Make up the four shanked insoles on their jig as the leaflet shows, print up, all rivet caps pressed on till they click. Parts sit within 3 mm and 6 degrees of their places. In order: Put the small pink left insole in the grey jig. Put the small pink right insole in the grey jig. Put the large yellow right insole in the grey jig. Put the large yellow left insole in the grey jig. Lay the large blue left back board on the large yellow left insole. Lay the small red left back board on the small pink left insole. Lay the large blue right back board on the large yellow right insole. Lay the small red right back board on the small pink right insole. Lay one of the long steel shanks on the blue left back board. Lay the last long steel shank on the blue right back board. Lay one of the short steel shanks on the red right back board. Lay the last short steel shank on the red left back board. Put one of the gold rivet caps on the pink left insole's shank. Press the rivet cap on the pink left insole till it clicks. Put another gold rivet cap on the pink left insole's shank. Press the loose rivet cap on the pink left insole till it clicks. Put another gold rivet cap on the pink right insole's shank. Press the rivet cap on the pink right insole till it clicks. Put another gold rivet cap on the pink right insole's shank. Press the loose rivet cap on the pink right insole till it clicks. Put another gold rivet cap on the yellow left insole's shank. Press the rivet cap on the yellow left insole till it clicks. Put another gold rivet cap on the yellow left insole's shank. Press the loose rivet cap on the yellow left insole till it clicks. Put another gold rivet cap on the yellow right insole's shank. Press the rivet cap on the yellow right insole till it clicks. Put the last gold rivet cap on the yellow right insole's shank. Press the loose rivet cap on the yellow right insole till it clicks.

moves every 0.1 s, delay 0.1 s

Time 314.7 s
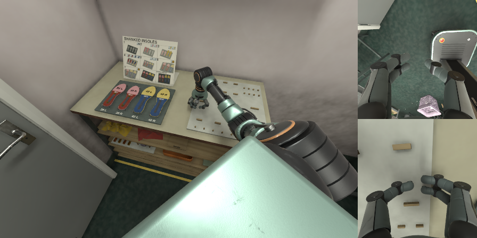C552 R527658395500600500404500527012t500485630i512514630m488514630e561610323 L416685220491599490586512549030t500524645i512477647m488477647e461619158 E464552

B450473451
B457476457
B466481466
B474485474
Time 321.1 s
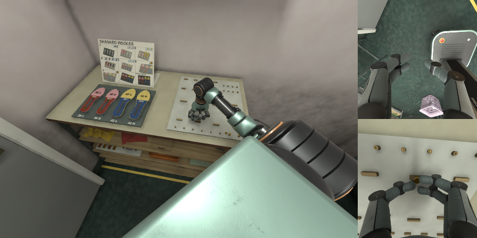C552 R526658373500600500400500506004t500488630i512511631m488507630e575613312 L416685220491599490586512549030t500524645i512477647m488477647e462619158 E464552

B565513557
B564513556
B559511552
B553510548
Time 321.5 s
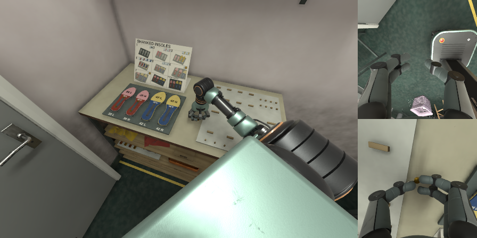C552 R527658372500600500400500506004t500488630i512511631m488507630e576613311 L417686220492599490586512549030t500524645i512477647m488477647e463619157 E464552

B546508541
B534506530
B523504520
R503498497501500501500 B511502510
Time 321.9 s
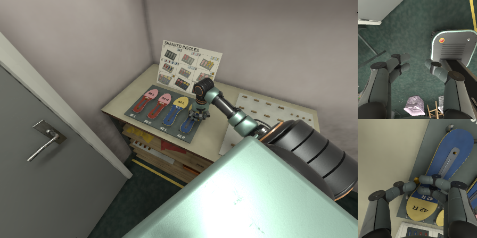C552 R527658372501600499400501506004t500488630i512511631m488507630e577613310 L417686219492599490586512549030t500524645i512477647m488477647e464619156 E464552

hold
hold
hold
hold
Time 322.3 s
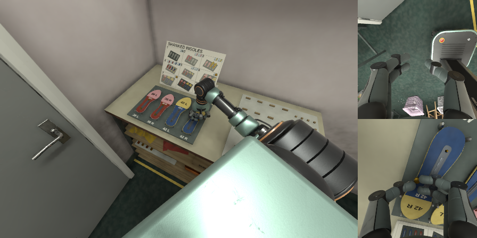C552 R527658373500600500400500506004t500488630i512511631m488507630e576613312 L416685220491599491586512549030t500524645i512477647m488477647e462619159 E464552

hold
hold
hold
hold
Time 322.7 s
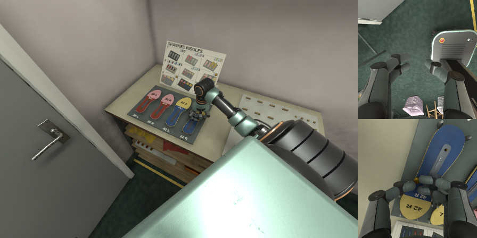C552 R527658373500600500400500506004t500488630i512511631m488507630e576613311 L416686220492599490586512549030t500524645i512477647m488477647e462619158 E464552

R494499504500503500500i500496497
R486499511500506500500
R475499520500511500500
R467499527500515500500
